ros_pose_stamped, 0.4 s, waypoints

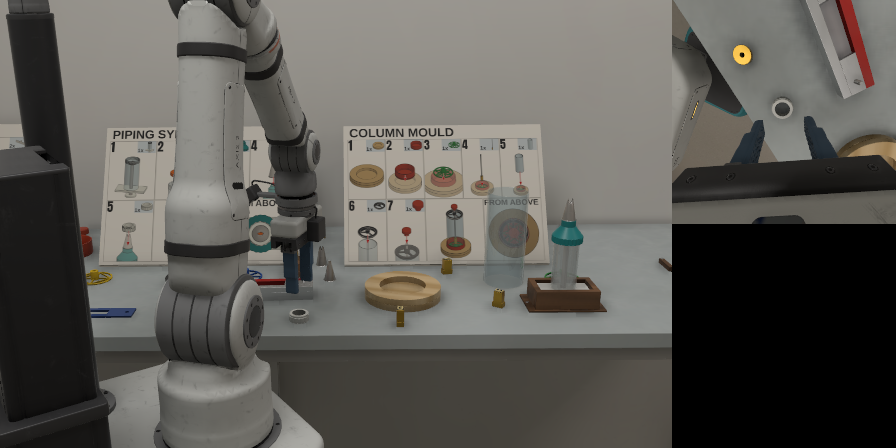R 316 228 934, 1 0 -100, 81 58 0, 48. Base. Camera -260 -798 1405, 51 80 -30, 84 -54 -1
pose: {position: {x: 0.3159, y: 0.2276, z: 0.9342}, orientation: {x: 0.456, y: 0.890, z: 0.001, w: 0.004}}
gripper: {position: 0.0480}
base: {forward: 0.0000, left: 0.0000, turn_left: 0.000}

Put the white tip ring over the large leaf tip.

pose: {position: {x: 0.3104, y: 0.2305, z: 0.9289}, orientation: {x: 0.446, y: 0.895, z: 0.002, w: 0.003}}
base: {forward: 0.0012, left: 0.0000, turn_left: 0.000}
